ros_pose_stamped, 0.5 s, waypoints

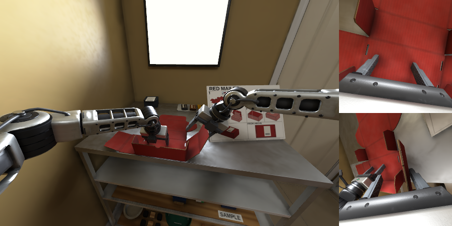R 529 -129 972, 34 42 -84, -18 -85 -50, 73. L 588 45 878, 42 -9 -90, -20 -98 0, 89. Base. Camera 129 -2 1255, 90 -2 -43, -3 -100 0
right_pose: {position: {x: 0.5295, y: -0.1289, z: 0.9718}, orientation: {x: -0.951, y: 0.130, z: -0.144, w: 0.242}}
right_gripper: {position: 0.0727}
left_pose: {position: {x: 0.5878, y: 0.0454, z: 0.8777}, orientation: {x: 0.971, y: -0.099, z: 0.217, w: 0.022}}
left_gripper: {position: 0.0891}
base: {forward: 0.0000, left: 0.0000, turn_left: 0.000}

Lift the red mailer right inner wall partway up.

right_pose: {position: {x: 0.5447, y: -0.0697, z: 0.9945}, orientation: {x: -0.951, y: 0.131, z: -0.143, w: 0.243}}
right_gripper: {position: 0.0729}
left_pose: {position: {x: 0.5870, y: 0.0447, z: 0.8599}, orientation: {x: 0.973, y: -0.099, z: 0.206, w: 0.023}}
left_gripper: {position: 0.0895}
base: {forward: 0.0000, left: 0.0001, turn_left: 0.001}
